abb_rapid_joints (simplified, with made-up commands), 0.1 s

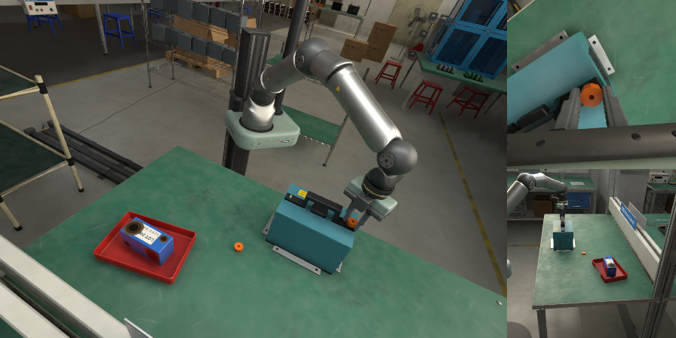R joints 7 47 15 66 -11 68 -99, 688 9 173, 0 0 -100, 96 27 0, 27. Torso joints 512. Base. Camera 949 -491 662, -67 39 -63, 37 91 17
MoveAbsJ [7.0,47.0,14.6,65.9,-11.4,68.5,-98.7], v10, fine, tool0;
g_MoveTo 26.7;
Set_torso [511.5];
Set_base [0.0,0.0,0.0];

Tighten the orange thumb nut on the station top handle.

MoveAbsJ [3.6,46.7,8.4,65.7,-6.6,68.1,-75.4], v300, fine, tool0;
g_MoveTo 0.0;
Set_base [0.1,0.0,0.0];
